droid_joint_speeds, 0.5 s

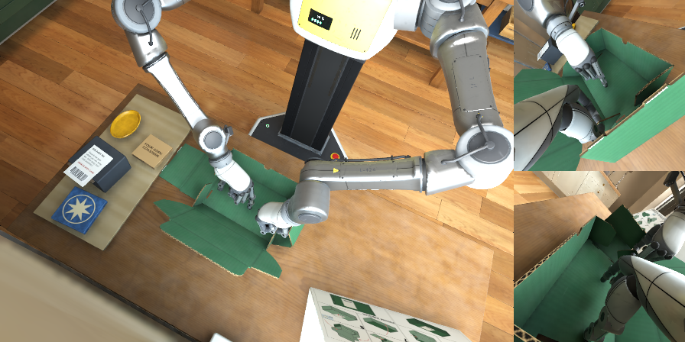R joints 77 45 -119 101 6 -9 59, 570 -58 16, 18 -1 -98, 16 99 2, 62, tips 10 -3 133, 16 104 135, 7 47 75, -11 44 67. L joints 78 44 -96 100 82 -43 -24, 634 100 75, 18 29 -94, 5 95 30, 0, tips 19 -45 122, 19 -59 124, 7 -48 68, -11 -47 60. Torso joints 754. Base. Camera 951 109 989, -45 -14 -88, -44 89 9

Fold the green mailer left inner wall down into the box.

[0.03, 0.01, -0.01, 0.02, 0.01, 0.00, 0.01, 0.56, 0.002, 0.012, 0.000, 0.000, -0.013, 0.000, 0.000, 0.000, -0.008, 0.000, 0.002, -0.008, -0.10, 0.09, -0.10, 0.27, -0.53, 0.10, 0.36, 1.00, 0.000, 0.000, 0.000, 0.000, 0.000, 0.000, 0.000, 0.000, 0.000, 0.000, 0.000, 0.000, -0.007, 0.000, 0.000, 0.000]
